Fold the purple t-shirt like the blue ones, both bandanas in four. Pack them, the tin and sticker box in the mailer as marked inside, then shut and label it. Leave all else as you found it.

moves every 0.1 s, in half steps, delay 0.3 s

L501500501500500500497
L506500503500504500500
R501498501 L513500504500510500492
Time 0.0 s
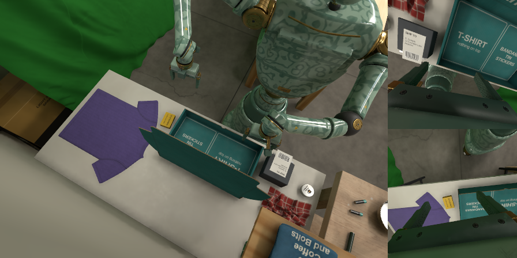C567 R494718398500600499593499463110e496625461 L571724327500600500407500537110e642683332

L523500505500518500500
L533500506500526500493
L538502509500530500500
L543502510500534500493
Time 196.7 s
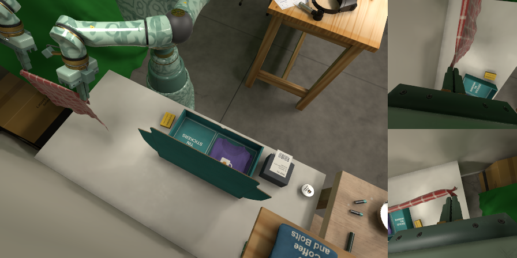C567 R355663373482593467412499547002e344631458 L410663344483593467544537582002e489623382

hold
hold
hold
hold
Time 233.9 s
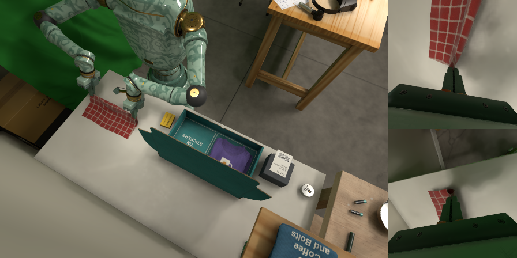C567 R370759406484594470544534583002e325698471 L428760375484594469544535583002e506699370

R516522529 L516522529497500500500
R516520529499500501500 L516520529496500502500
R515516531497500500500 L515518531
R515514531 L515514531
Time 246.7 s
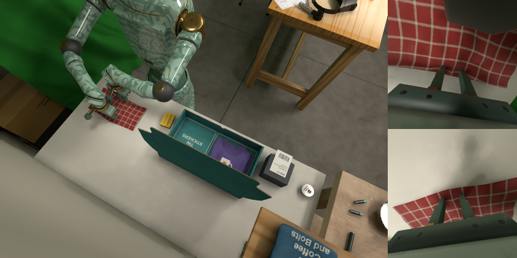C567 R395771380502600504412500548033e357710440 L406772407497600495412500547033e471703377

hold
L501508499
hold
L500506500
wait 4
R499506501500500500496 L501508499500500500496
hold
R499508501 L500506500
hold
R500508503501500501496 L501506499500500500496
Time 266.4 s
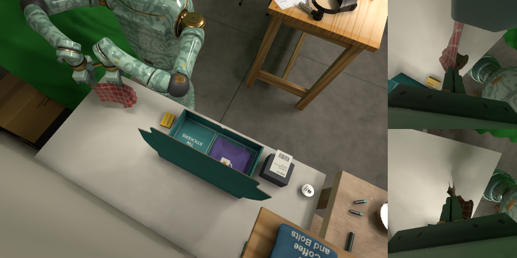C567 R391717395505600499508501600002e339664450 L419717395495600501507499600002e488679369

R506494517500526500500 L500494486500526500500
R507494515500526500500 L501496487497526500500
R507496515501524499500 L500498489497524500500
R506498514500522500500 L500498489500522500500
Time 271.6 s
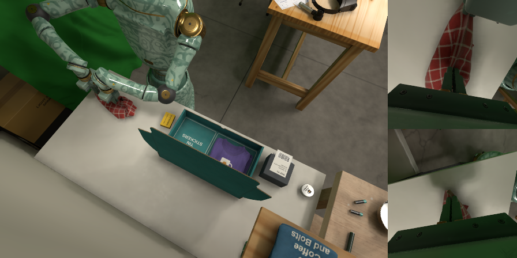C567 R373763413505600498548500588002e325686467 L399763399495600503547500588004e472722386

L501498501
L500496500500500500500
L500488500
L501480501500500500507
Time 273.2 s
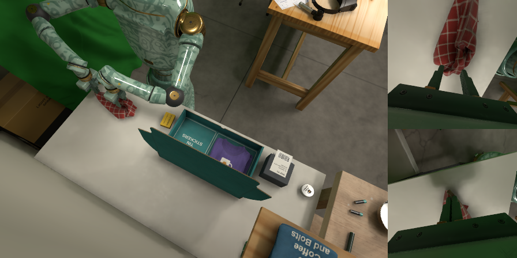C567 R373763413505600498547500588002e325686467 L413752391499600500547500588040e482713377

L529518487
L520514491
L510508496
hold
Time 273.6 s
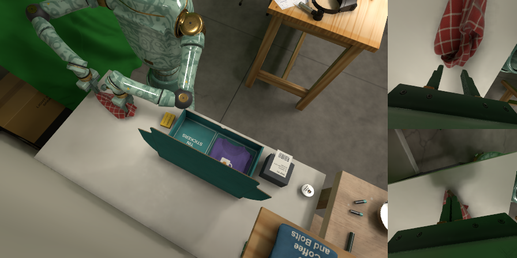C567 R373763413505600498547500588002e325686467 L421755386499600500547501588043e491715375

hold
L500504500
L497510500500500500497
L494516500
L493520499500500500496
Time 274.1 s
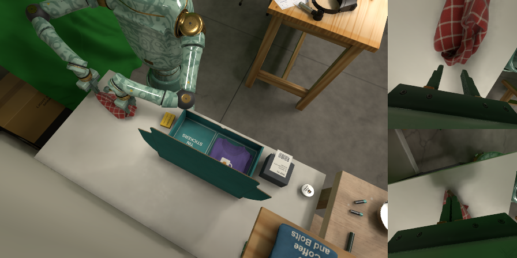C567 R373763413505600498547500588002e325686467 L423757385500600500547501588043e494716376

L494524500
L496526502e496524516
L497526500e498526517
L500526500
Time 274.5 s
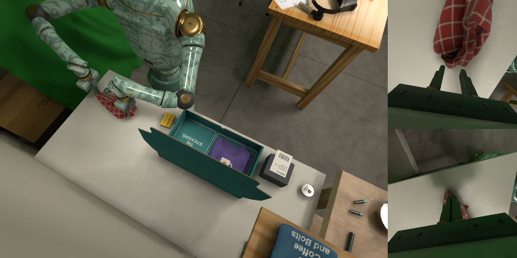C567 R373763413505600498547500588002e325686467 L421761385500600500547500588036e493720378

L501526501
L501524501
L500518500499500499497
L500512500
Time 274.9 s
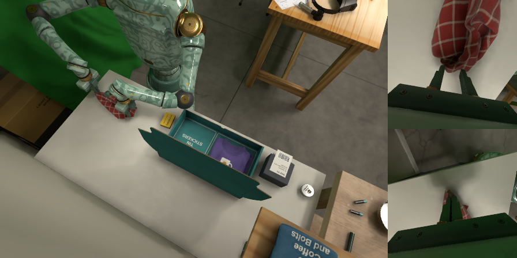C567 R373763413505600498547500588002e325686467 L421766385500600500547500588036e493724380

hold
hold
hold
hold
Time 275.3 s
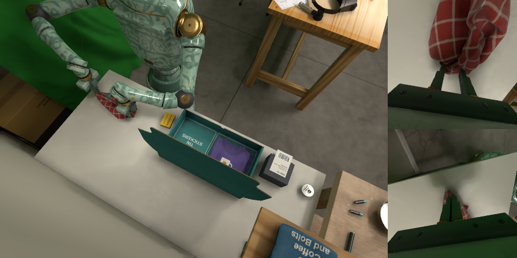C567 R373763413505600498547500588002e325686467 L421771385501600499547500588033e493726382

L501500501500500500503
hold
hold
L500498500500500500497
L500500500
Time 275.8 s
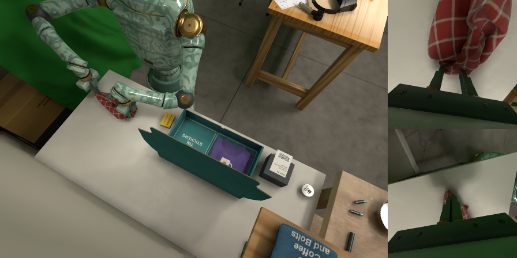C567 R373763413505600498547500588002e325686467 L421771385500600499547500588036e493726382

L500502500
L500506503
L500506503
L500506500
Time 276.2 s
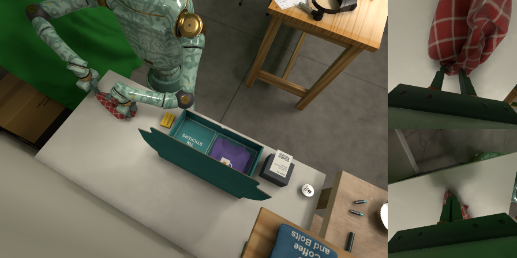C567 R373763413505600498547500588002e325686467 L421771385500600499547500588033e493726382

L501506499500500500503
L501506501
hold
hold
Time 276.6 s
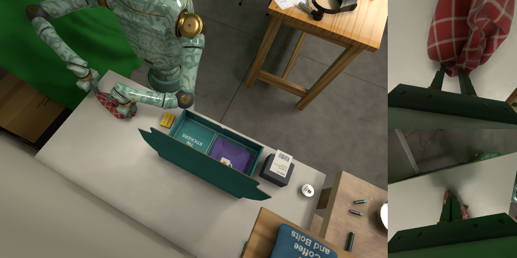C567 R373763413505600498547500588002e325686467 L421772385500600500547500588033e493727383

hold
hold
L503506500500500500497
hold
hold
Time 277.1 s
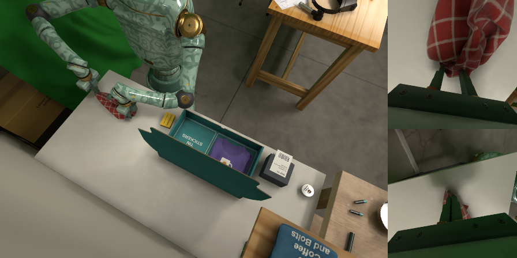C567 R373763413505600498547500588002e325686467 L421772385500600500547500588036e493727383

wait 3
L501504499499500499497
L501506499499500499496
hold
L501506501500500500503
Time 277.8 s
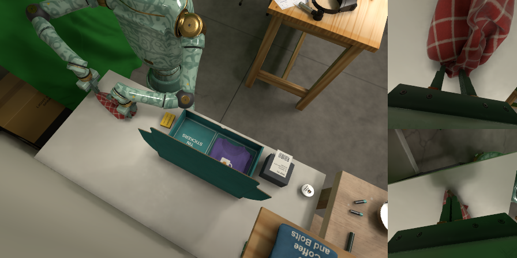C567 R373763413505600498547500588002e325686467 L421772385500600500547500588033e493727383

L501506501500500500490
L501504501500500500497
hold
L501506499
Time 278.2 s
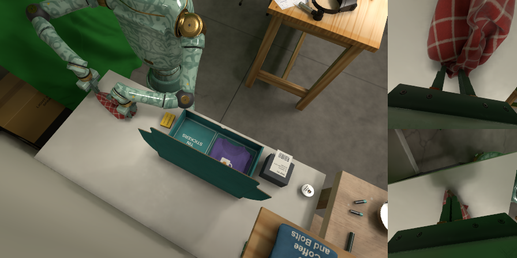C567 R373763413505600498547500588002e325686467 L421772385500600500548500588032e493727383

hold
hold
hold
hold
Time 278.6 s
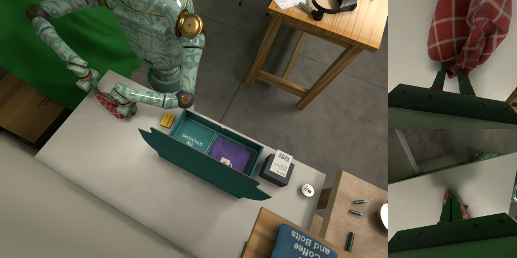C567 R373763413505600498547500588002e325686467 L421772385500600500548500588029e493727383

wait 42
L503506500499500499497
hold
hold
L501506499499500499497
hold
hold
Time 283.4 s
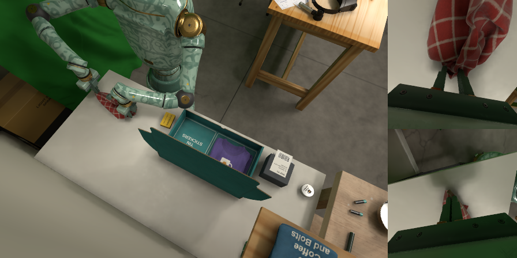C567 R373763413505600498547500588002e325686467 L421772385500600500548500588026e493727383

L501506501500500500497
hold
hold
hold
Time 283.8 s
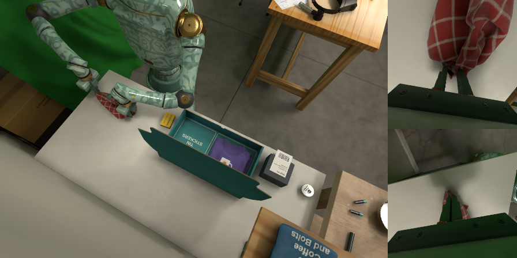C567 R373763413505600498547500588002e325686467 L421772385500600500548500588020e493727382

L503506500499500499497
L503506500499500499496
hold
L501506499500500500503
L501506499500500500492
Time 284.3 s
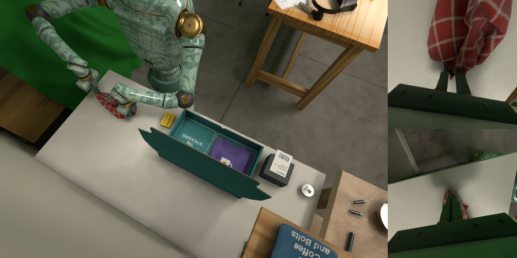C567 R373763413505600498547500588002e325686467 L421772385500600500548500588017e493727382

L501506499500498500492
L500506500499498499492
hold
L503506500500500500505
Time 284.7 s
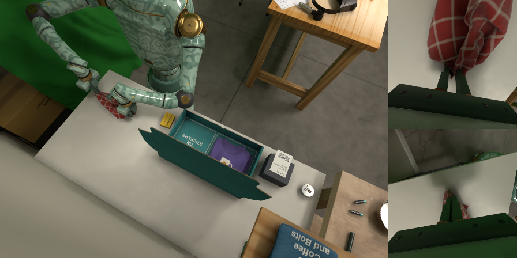C567 R373763413505600498547500588002e325686467 L421772385500600500548500588017e493727382

L503506500500500500508
hold
L501504501499500499497
hold
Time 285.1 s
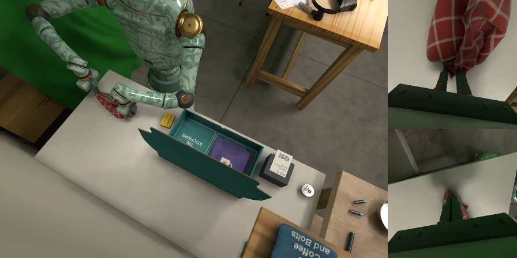C567 R373763413505600498547500588002e325686467 L421772385500600500548500588020e493727382

L501506499
L501506499500500500497
hold
L501506501500500500497
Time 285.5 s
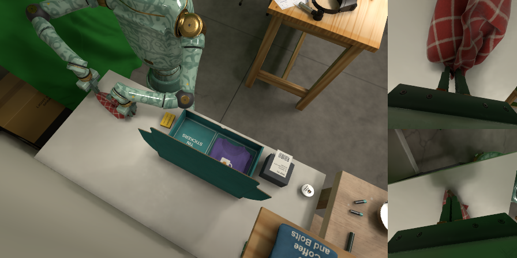C567 R373763413505600498547500588002e325686467 L421772385500600500548500588014e493727382

hold
hold
hold
L503506500499500499497
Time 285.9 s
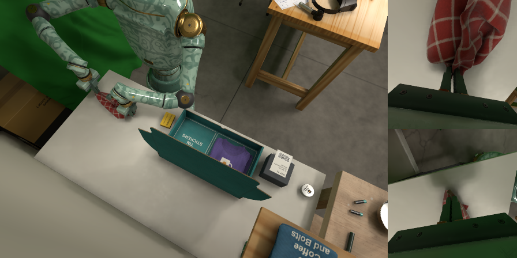C567 R373763413505600498547500588002e325686467 L421772385500600500548500588007e493727382

hold
L500506500500500500504
L500500500
hold
hold
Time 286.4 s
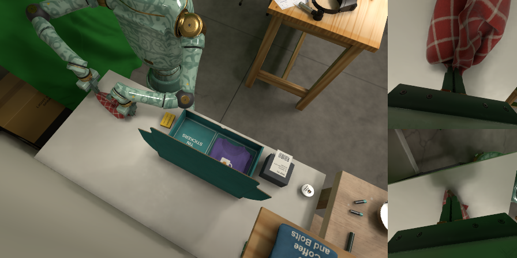C567 R373763413505600498547500588002e325686467 L421772385500600500548500588003e493727382

hold
hold
L500500500500500500495
hold
hold
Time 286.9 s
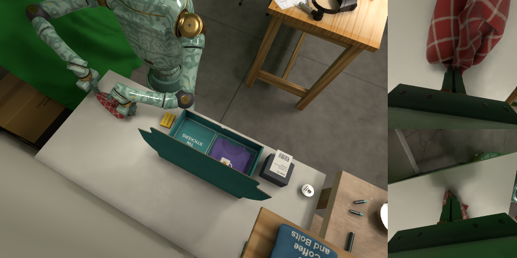C567 R373763413505600498547500588002e325686467 L421772385500600500548500588003e493727382

L501500501
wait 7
L500502500
hold
hold
R501496499 L503494500
R504490498 L503484500
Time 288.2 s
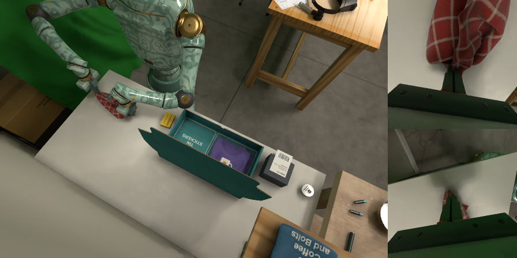C567 R373763413505600498547500588002e325686467 L421772385500600500548500588002e493727382

R506482497501500501500 L503470500
R507478496 L504458501
R508474494500500503500 L506454500500498500500
R510472496500500503500 L507452498
R507470496 L508452497500500500500
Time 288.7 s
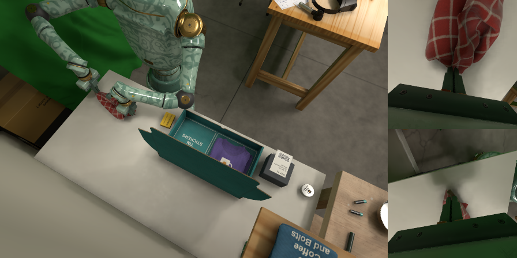C567 R374760413504600498547500588002e326684466 L421767385500600500548500588002e493723380

R507466496501500501500 L508452497
R507466496503500503500 L510452498e504468484
R507464496 L511452497e505470486
R506464497500500503500 L513456495
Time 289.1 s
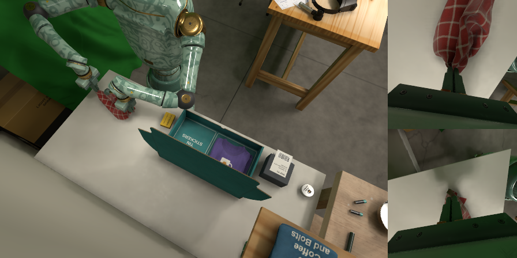C567 R375754411503600498547500588002e327680464 L423757384500600500547500588002e494715375

R504466498 L511460497
R503474497501502501500 L510468498
R501482499 L507478498
R501490499 L503488500
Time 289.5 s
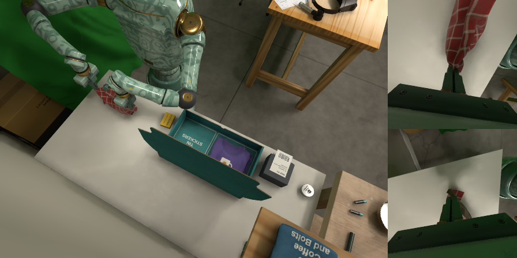C567 R377746410501600499547500588002e328674462 L425747383500600500547500588002e496708372

hold
hold
L500500500
R501498501
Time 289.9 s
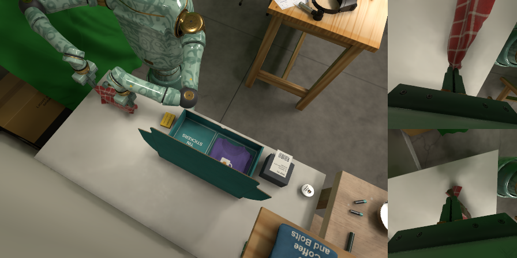C567 R377743410500600500548500588002e328673462 L427743383500600500547500588002e496705371

R500492500 L501492499
R497484497 L498484496
R493474493 L498474490
R488468489 L498468487
R488466486 L497464483
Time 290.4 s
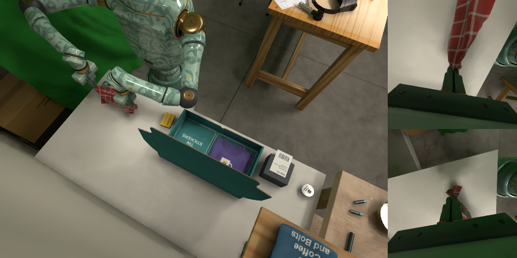C567 R377742410500600500548500588002e328672462 L427743383500600500547500588002e496705371

R488464483 L494464480
R488466480 L494466478
R488470478 L492470476
R487472476 L491474475e490490499
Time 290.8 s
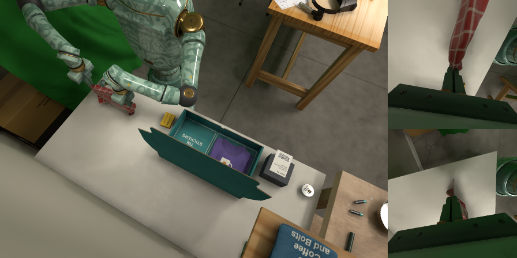C567 R375736408500600500548500588002e329669463 L426736380500600500547500588002e496699370

R487476476 L492476473
R488482480 L494482478
R491488486499500501500 L495488485499500501500
R496494493 L498494493
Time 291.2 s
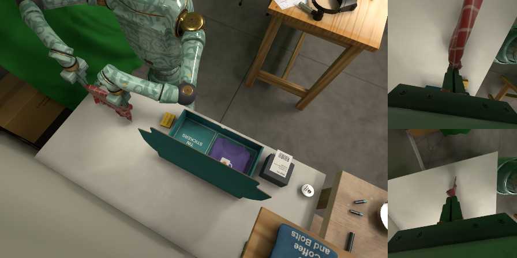C567 R372729403500600500548500588002e330666461 L424729374500600500547500588002e494694369

hold
L500498500
hold
hold
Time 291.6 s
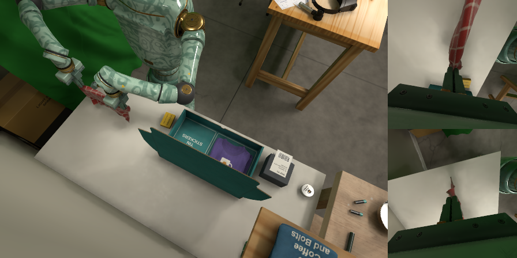C567 R370727399500600500547500588002e331665460 L423727371500600500547500588002e493693369

hold
hold
hold
hold
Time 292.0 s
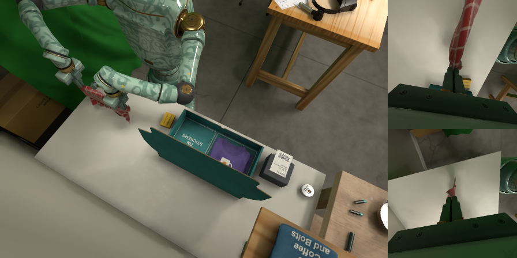C567 R370727399500600500547500588002e331665460 L423727371500600500547500588002e493693369

hold
hold
hold
hold
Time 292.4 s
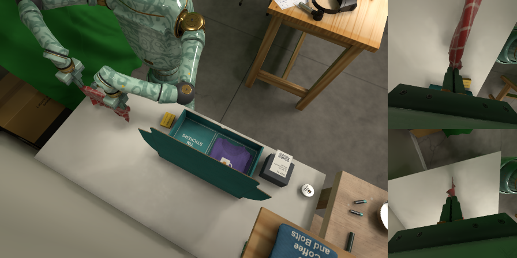C567 R370727399500600500547500588002e331665460 L423727371500600500547500588002e493693369

R494502492 L496502490
R488506480 L490506479
R484512471 L484512471
R481518465 L482518466500500500500
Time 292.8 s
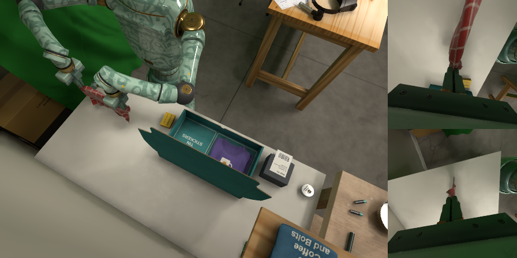C567 R370727399500600500547500588002e331665460 L423727371500600500547500588002e493693369

R485524472500500500500 L485524472
R491530483 L491528483
R498536496 L497534497
R503540508 L503540508e503538508
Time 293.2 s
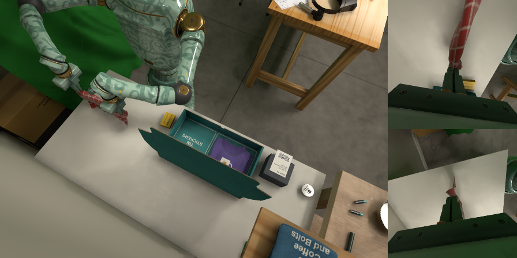C567 R367729393500600500547500588002e333668457 L419729365500600500547500588002e489695370

R507542515 L509542514e507540510
R512542520 L510542518
R513538524 L512538522
R513536527 L516536526
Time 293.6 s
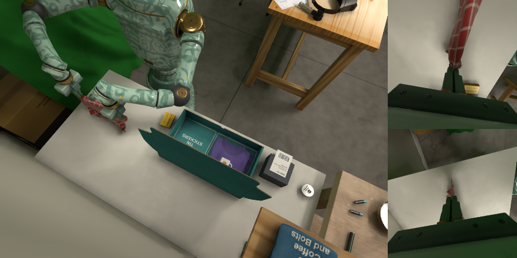C567 R366737391500600500547500588002e333673455 L418737363500600500547500588002e488702371

R513532529 L516534529
R516532532 L516532532501500499500
R518530534 L519532532
R518532534 L519532532
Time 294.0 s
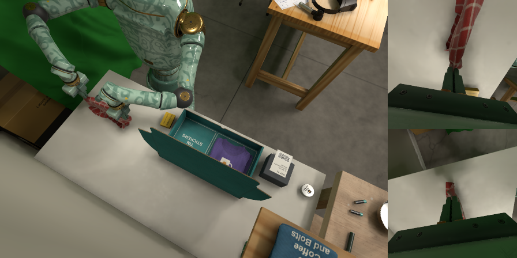C567 R368746396500600500547500588002e331677457 L421746367500600500547500588002e492709373

R518530534 L519530532e519528512
R518530534 L518530534
R516530535 L518530531
R516530532 L519530532
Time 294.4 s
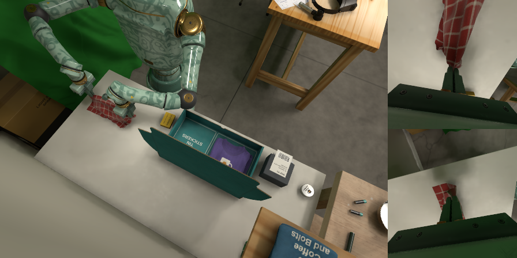C567 R372754403500600500547500588002e329681459 L425754374500600500547500588002e496714375

R518530534 L518528534
R518528534 L518528534
R518526534 L519526535
R518522536 L519524535
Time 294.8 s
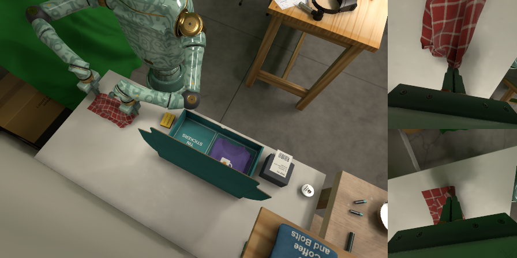C567 R376761410500600500548500588002e328684461 L429760381500600500547500588002e500720377

R518518536 L519520535e514522514
R518516534 L518518534
R515510528 L516514526
R510504518 L510508518
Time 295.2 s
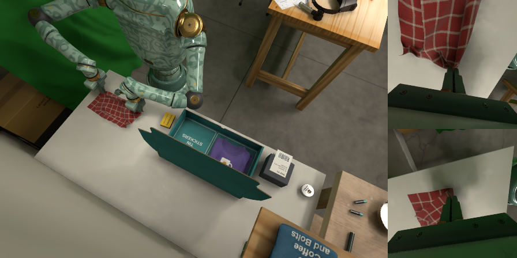C567 R379766418500600500548500588002e328688463 L433767389500600500547500588002e504724380

R504502510 L504502510
hold
hold
hold
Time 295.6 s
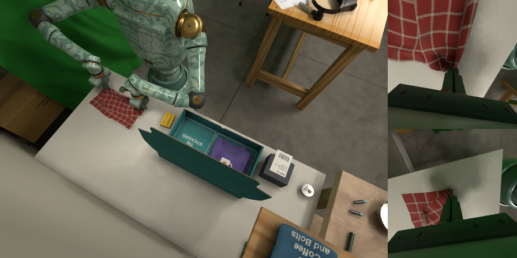C567 R383769424500600500548500588002e327690464 L436770395500600500547500588002e507727382

hold
hold
hold
R501500501500498500510 L501500501500500500510
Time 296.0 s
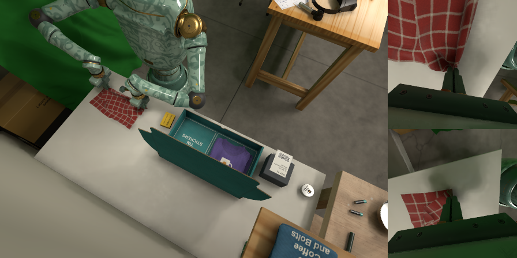C567 R383769424500600500548500588002e327690464 L436770395500600501547499588002e507727382

R501498501500498500507 L501500501500500500506
hold
L500498500
R500500500
hold
